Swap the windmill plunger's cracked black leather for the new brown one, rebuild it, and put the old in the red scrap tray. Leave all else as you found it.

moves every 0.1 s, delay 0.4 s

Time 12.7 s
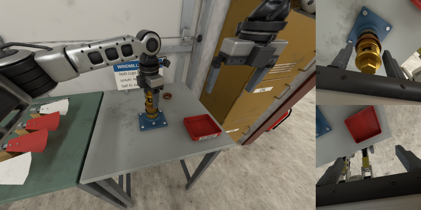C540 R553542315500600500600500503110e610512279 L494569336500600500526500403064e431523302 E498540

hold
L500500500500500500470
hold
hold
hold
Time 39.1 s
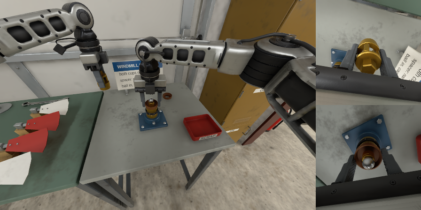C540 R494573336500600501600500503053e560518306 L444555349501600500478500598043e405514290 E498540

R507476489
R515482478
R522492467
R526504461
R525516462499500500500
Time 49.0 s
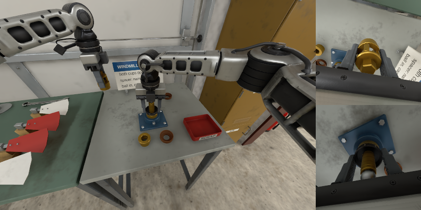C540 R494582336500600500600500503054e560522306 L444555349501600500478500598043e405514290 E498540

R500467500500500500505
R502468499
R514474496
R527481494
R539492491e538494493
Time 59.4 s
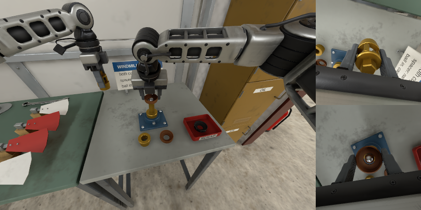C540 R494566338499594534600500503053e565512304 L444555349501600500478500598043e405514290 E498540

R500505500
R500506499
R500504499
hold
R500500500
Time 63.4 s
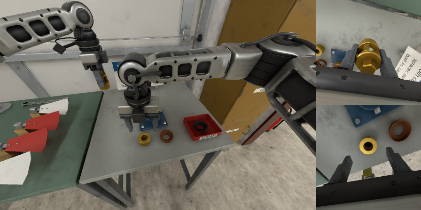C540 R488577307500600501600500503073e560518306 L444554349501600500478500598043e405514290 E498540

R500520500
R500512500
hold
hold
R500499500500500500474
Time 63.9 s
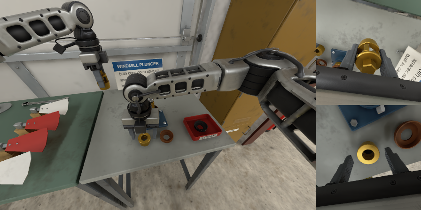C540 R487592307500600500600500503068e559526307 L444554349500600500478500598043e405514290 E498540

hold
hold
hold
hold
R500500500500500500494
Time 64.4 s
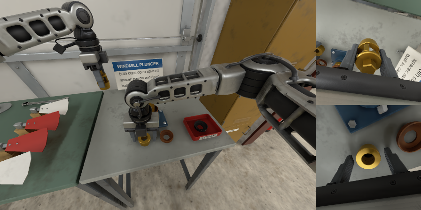C540 R488593307500600500600500503047e559526307 L444554349501600500478500598043e405514290 E498540

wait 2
R500488500
R500474500
R500461501
R500454501
R501450504
R502451507
R504456516
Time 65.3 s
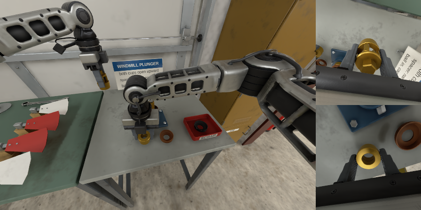C540 R487587307500600500600500503048e559522306 L444554349501600500478500598043e405514290 E498540

R505462525
R507471535
R509481541
R510491544
R509498541
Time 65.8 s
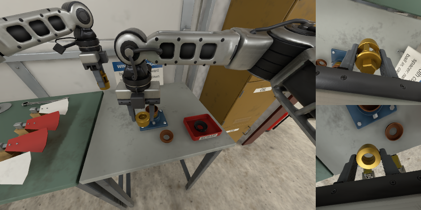C540 R489560314500600500600500503048e560511304 L444554349500600500478500598043e405514290 E498540

R507506529
R504510517
R501508507
hold
R500499499
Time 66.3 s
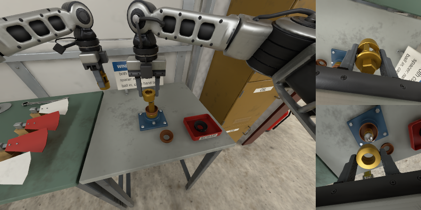C540 R494556334500600500600500503048e559512304 L444554349500600500478500598043e405514290 E498540

hold
hold
hold
R500500500
R500502500
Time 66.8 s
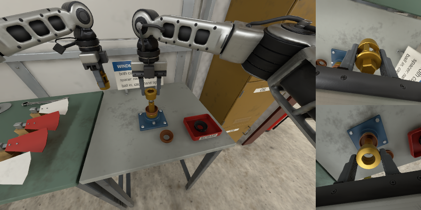C540 R494559336500600500600500503048e558513305 L444554349501600500478500598043e405514290 E498540

R500504500
R500505499
R500505499
R500505500
R500505500
R500505500
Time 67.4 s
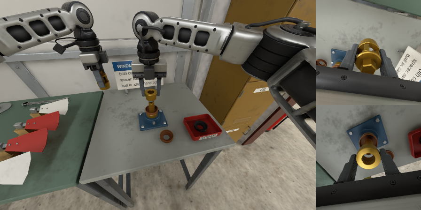C540 R494561336500600500600500503048e559514305 L444554349501600500478500598043e405514290 E498540

R501504499
R501504499
R500504500
R500505500e500498500
R500505500
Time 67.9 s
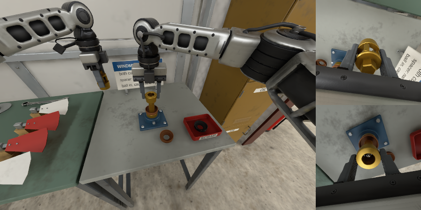C540 R494563336500600500600500503048e559515305 L444554349501600500478500598043e405514290 E498540

R500504500
R500503500
hold
hold
R500499499
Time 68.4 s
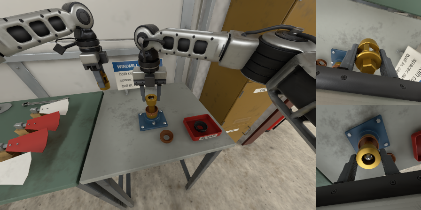C540 R494567336500600500600500503048e559516305 L444555349500600500478500598043e405514290 E498540

hold
R500503500
R500510500
R500517499
R501519499
R501517500
R500514500
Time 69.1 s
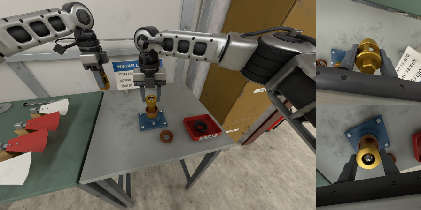C540 R494569336500600500600500503048e559517306 L444555349501600500478500598043e405514290 E498540

R500509499
hold
R500500500500500500520
hold
hold
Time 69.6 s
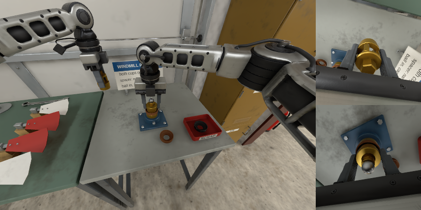C540 R494578336500600500600500503048e560521306 L444555349501600500478500598043e405514290 E498540

hold
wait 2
R500489499
R502478496500500500504
R510477485
R519486472500500500507
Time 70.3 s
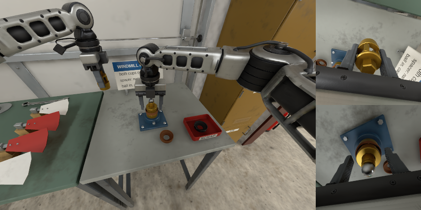C540 R494578336500600500600500503068e560522306 L444555349501600500478500598043e405514290 E498540

R524497465
R525507463
R522518465
R519525469499500500500
R515524477
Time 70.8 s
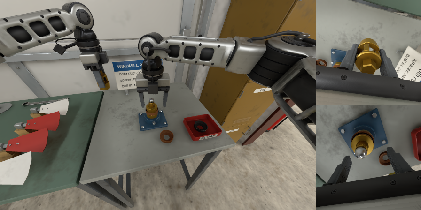C540 R500570326500600501600500503076e569517304 L444555349501600500478500598043e405514290 E498540

R510517485
R505509492
R502503497
hold
hold
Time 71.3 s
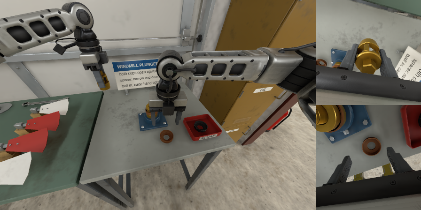C540 R509579313500600500600500503076e581522302 L444555349501600500478500598043e405514290 E498540

R500512500
R500524500500500500497
R500529500
R500527501500500500497
R500523501e499508501
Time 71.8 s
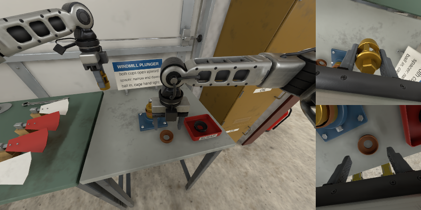C540 R510584311500600500600500503076e581523302 L444555349501600500478500598043e405514290 E498540

R500519500500500500497
R499511499
R500504499500500500497
R500500500
R500500500500500501497
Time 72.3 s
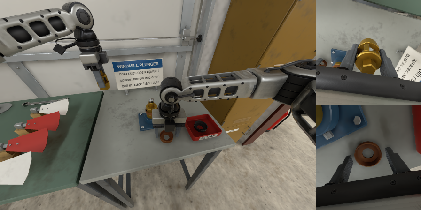C540 R510596312500600500600500503068e581529303 L444555349500600500478500598043e405514290 E498540

hold
R500500500500500500497
R500499500
R500499500500500500497
hold
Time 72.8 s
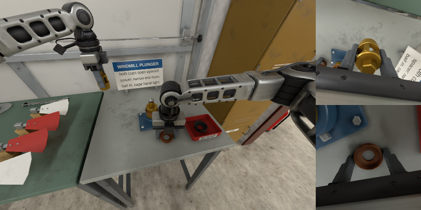C540 R510597312499600500600501503062e581530303 L444555349501600500478500598043e405514290 E498540

R500500499500500500497
hold
hold
hold
R500488500
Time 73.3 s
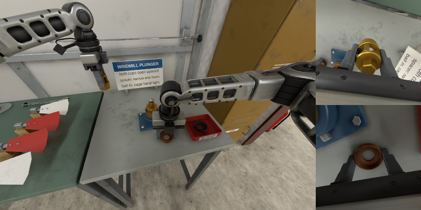C540 R510597312500600499600500503055e581530303 L444555349501600500478500598043e405514290 E498540

R500475500
R500462501
R500455501500500500497
R499452503
R497453505
R491456513
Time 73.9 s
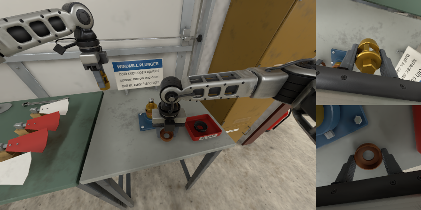C540 R510590312500600499600500503054e581525302 L444555349501600500478500598043e405514290 E498540

R486461521
R480472530
R477482535
R475492537
R477498535501500500500
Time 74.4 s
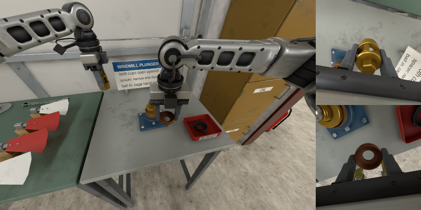C540 R507566316500600500600500503053e577514302 L444555349500600500478500598043e405514290 E498540

R484507525
R491511515
R496509507
hold
hold
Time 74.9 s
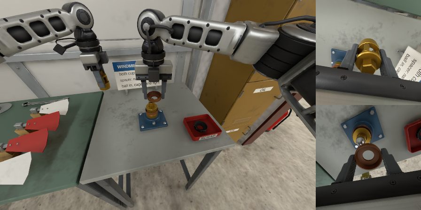C540 R495560334500600499600500503053e560514305 L444555349500600500478500598043e405514290 E498540

hold
hold
R501502500
R501504499
R501506499e501499500
R500506500
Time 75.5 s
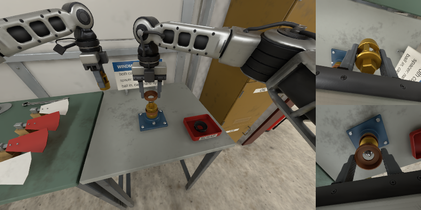C540 R494562336500600500600500503053e559515305 L444555349501600500478500598043e405514290 E498540

R500505500
R500505500
R500505500
R500505500
R500505500
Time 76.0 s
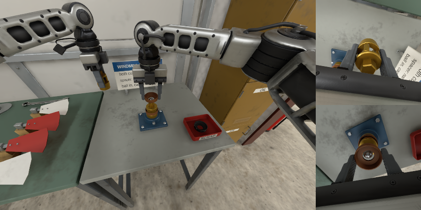C540 R494565336500600500600500503053e559515305 L444555349501600500478500598043e405514290 E498540

R500505500
R500506499
R500506499
R500505500
R500505500
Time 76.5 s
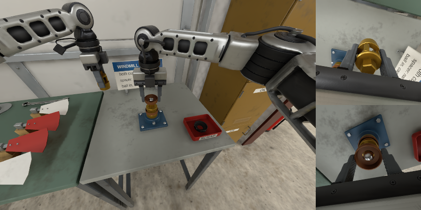C540 R494567336500600500600500503053e559517305 L444555349501600500478500598043e405514290 E498540

hold
hold
hold
hold
R501506500
